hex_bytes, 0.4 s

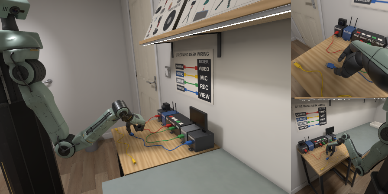R -121 458 1017, -28 88 38, 85 4 53, 15, tips 19 32 149, 21 80 150, 8 52 89, -13 49 79. Base. Camera 504, -2 24 97, 100 10 0

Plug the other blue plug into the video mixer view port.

89B80492D800800800DED800800800800800800800800800800800800800800800
